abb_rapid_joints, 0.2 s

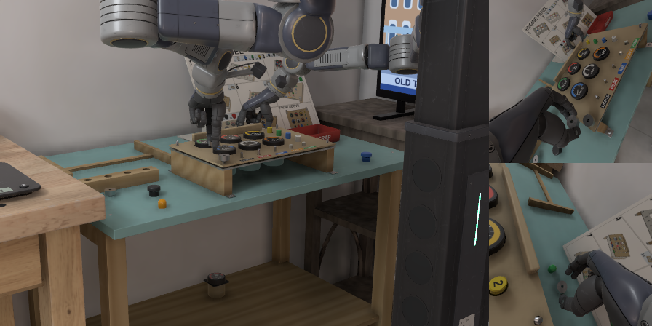R joints 30 70 -86 53 84 -46 -22, 658 -143 42, 0 0 -100, 77 64 0, 38, tips 15 20 124, 24 74 126, 6 73 125, -10 40 66, -22 39 60. L joints 72 95 -109 128 57 -41 42, 389 180 127, 0 0 -100, -87 50 0, 18, tips 16 -30 125, 23 -63 125, 7 -64 125, -10 -42 56, -22 -41 51. Torso joints 574. Base. Camera -845 1020 500, 77 -58 -27, -60 -80 1
T_ROB_R: MoveAbsJ [29.8,69.7,-85.7,53.2,84.5,-46.0,-22.2], vmax, fine, tool0;
T_ROB_R: g_MoveTo 38.2;
T_ROB_R: Set_thumb [15.0,20.3,124.0];
T_ROB_R: Set_index [23.6,73.6,125.5];
T_ROB_R: Set_middle [6.4,73.5,125.2];
T_ROB_R: Set_ring [-9.9,40.4,66.3];
T_ROB_R: Set_little [-21.7,39.1,60.1];
T_ROB_L: MoveAbsJ [71.7,94.5,-109.2,128.1,56.7,-41.1,41.5], vmax, fine, tool0;
T_ROB_L: g_MoveTo 18.0;
T_ROB_L: Set_thumb [15.5,-30.1,124.7];
T_ROB_L: Set_index [23.3,-62.8,125.1];
T_ROB_L: Set_middle [6.5,-63.5,125.3];
T_ROB_L: Set_ring [-9.7,-41.7,56.2];
T_ROB_L: Set_little [-21.8,-41.4,51.3];
Set_torso [573.7];
Set_base [0.0,0.0,0.0];

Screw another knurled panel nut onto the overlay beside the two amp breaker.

T_ROB_R: MoveAbsJ [29.9,69.6,-85.7,53.2,84.5,-45.9,-22.2], vmax, fine, tool0;
T_ROB_R: Set_thumb [15.4,20.6,123.9];
T_ROB_R: Set_index [23.6,74.1,125.3];
T_ROB_R: Set_middle [6.4,73.2,125.7];
T_ROB_R: Set_ring [-10.0,40.5,66.4];
T_ROB_R: Set_little [-21.5,39.1,60.1];
T_ROB_L: MoveAbsJ [60.4,90.5,-106.3,129.3,50.0,-51.4,53.8], vmax, fine, tool0;
T_ROB_L: g_MoveTo 3.4;
T_ROB_L: Set_thumb [15.9,-40.6,121.7];
T_ROB_L: Set_index [22.6,-58.5,124.0];
T_ROB_L: Set_middle [6.3,-57.3,122.7];
T_ROB_L: Set_ring [-10.2,-42.9,55.7];
T_ROB_L: Set_little [-21.3,-41.0,51.6];
Set_torso [574.9];
